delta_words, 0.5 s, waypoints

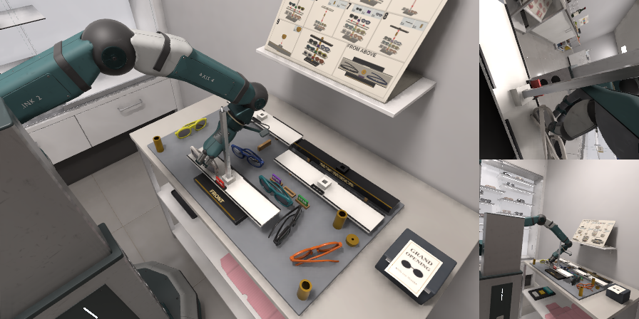R -114 599 586, -40 89 23, -59 -6 -81, 8, tips 15 36 124, 21 59 125, 4 59 125. Base. Camera 712, -2 71 70, 100 3 0

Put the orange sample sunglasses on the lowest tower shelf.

R left 41 up 101 away 3 tipaway 20 ccw 19 tipright 6 open 13t500493500i500506500m500506500
